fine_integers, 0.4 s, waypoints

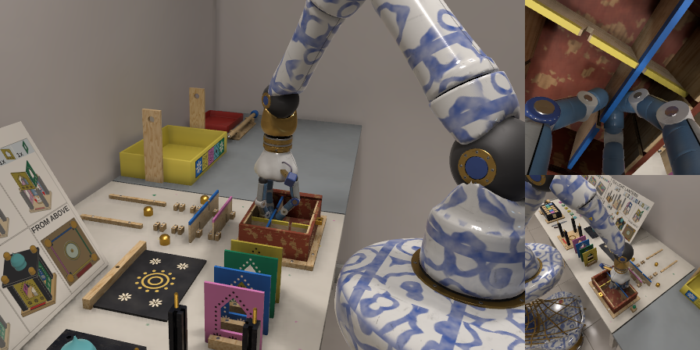R 467 -167 827, 0 2 -100, 96 30 0, 4, tips 0 -13 146, 7 5 146, -7 6 146. Base. Camera 38 641 1273, 46 -81 -36, -86 -51 4
46675,-16657,82722,-18564,-25198,-180,447,0,-1274,14611,712,547,14627,-711,550,14577,0,0,0

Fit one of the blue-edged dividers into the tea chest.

46777,-16589,85620,-18564,-25198,-181,1419,0,-1819,14627,1409,896,14643,-1408,896,14592,1,-1,0
